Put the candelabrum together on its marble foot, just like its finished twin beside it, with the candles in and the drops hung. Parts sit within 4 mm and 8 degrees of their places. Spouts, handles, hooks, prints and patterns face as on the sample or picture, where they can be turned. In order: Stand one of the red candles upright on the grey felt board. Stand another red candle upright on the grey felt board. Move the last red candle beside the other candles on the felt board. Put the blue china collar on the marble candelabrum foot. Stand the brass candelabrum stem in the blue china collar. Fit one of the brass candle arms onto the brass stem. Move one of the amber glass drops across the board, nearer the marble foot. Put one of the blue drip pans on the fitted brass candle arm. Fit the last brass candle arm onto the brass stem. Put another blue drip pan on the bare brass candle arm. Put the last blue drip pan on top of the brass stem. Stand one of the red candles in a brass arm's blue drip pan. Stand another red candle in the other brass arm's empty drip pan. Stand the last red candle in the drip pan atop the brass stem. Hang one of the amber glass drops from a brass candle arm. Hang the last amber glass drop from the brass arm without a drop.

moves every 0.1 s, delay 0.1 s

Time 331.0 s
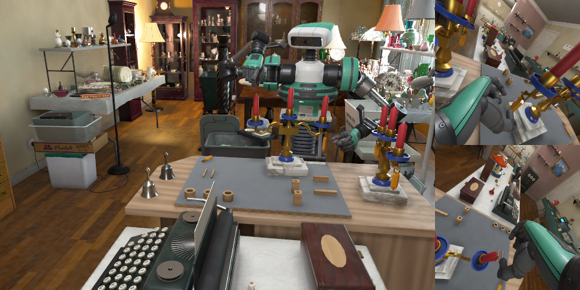C518 R535549601497600499465498406028t516516609i517574608m506544575r490540566l479539560e512543690 L623609598406534507508501600021t517478607i517428607m506456574r490460566l479461559e729596680

R458509500502518501500t499502501i501493498m500500498r500500499l500500499
R460511500501518501500t500503498i500499500m500500499r500500501l501500500
R463513502501518502500t501501497r500500501
R467517504502518502500t501500498m500500501
R470521506502518501500t500501499i500500499
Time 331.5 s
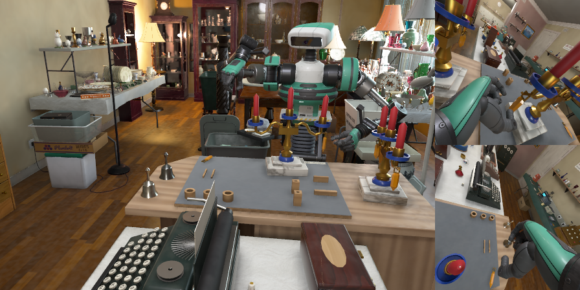C518 R513556602496600504435500424023t516519607i517571608m506544573r490540566l479539560e510544692 L623608598406534507508501600021t517478607i517428607m506456574r490460566l479461559e729596680

R474524508501518501500t500505499i501496499m500500499r500500498l500500499
R478527510501518501500t500502500i500501500m500500501r500499500l499500500e496507505
R482531513502518501500t500501500i500499500m500500501r500499500e496507505
R485534514502518501500i499502501m500500501r500500501e496509506
R488537515502518501500l501500500
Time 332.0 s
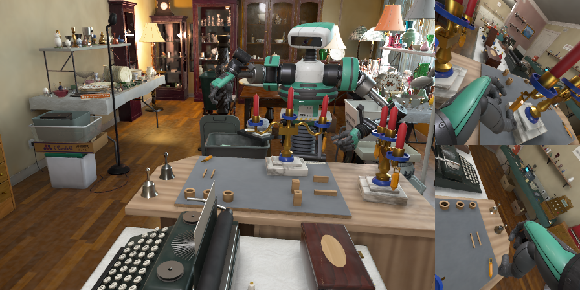C518 R501571608497600508413502451020t516522606i517570607m506544575r490540566l478539560e508548695 L623608598406534507508501600021t517478607i517428607m506456574r490460566l479461559e729596680

R490538516501518501500
R490539516501518501500
R489539517502518501500
R490539517502519501500
R490539516502518501500
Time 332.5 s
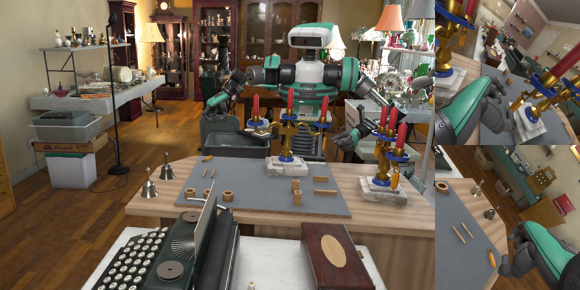C518 R495592617499599512401501484021t516522606i517571608m506544575r490540566l479539560e506555698 L623608598406534507508501600021t517478607i517428607m506456574r490460566l479461559e729596680

R490538516502518501500e501511500
R490538516502518501500e501509501
R490538516502518501500
R490539517502518500500
R490538517501518500500
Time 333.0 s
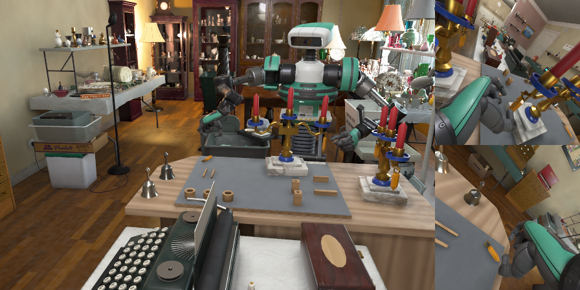C518 R489614626502599515402499519021t516522606i517571608m506544575r490540566l479539560e507562699 L623608598406534507508501600021t517478607i517428607m506456574r490460566l479461559e729596680

R490537516501517501500
R492536513502514501500
R494533510501511501500
R496526506500507500500
R499519502
